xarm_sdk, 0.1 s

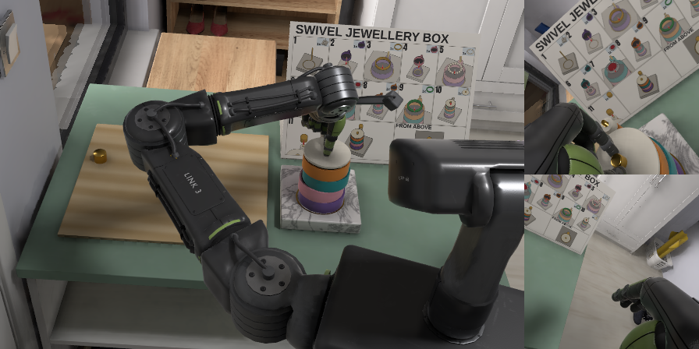R 381 -142 321, 0 0 -100, 100 0 0, 96, tips 15 -12 123, 21 106 124, 4 106 125, -13 107 122, -28 104 102. L 519 238 169, 1 -2 -100, -96 -27 -1, 2, tips 15 -35 124, 16 -61 125, 7 -44 65, -10 -42 58, -21 -41 53. Base. Camera -504 105 951, 74 19 -65, 30 -95 7
right.set_servo_cartesian([381.5, -142.3, 320.6, -179.9, 0.0, 90.0])
right.set_gripper_position(850)
right.move_thumb(15.0, -12.0, 123.1)
right.move_index(21.1, 105.7, 124.2)
right.move_middle(3.9, 106.3, 125.3)
right.move_ring(-12.5, 106.7, 121.6)
right.move_little(-28.1, 104.4, 102.2)
left.set_servo_cartesian([519.1, 238.0, 168.9, -179.6, -1.1, -74.1])
left.set_gripper_position(22)
left.move_thumb(14.8, -34.9, 124.4)
left.move_index(15.6, -60.7, 125.4)
left.move_middle(6.9, -44.0, 65.4)
left.move_ring(-9.7, -41.8, 58.0)
left.move_little(-21.4, -41.0, 52.8)
base.move(0.0, 0.0, 0.0)

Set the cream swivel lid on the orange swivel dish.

right.set_servo_cartesian([381.5, -142.1, 320.6, -180.0, 0.0, 90.0])
left.set_servo_cartesian([519.4, 238.7, 164.8, -179.7, -1.0, -74.0])
left.set_gripper_position(0)
left.move_thumb(15.3, -37.4, 123.9)
left.move_index(16.1, -57.2, 124.9)
left.move_middle(6.9, -44.1, 65.7)
left.move_ring(-9.7, -41.8, 59.0)
left.move_little(-21.0, -41.0, 53.0)
base.move(0.1, 0.0, 0.0)
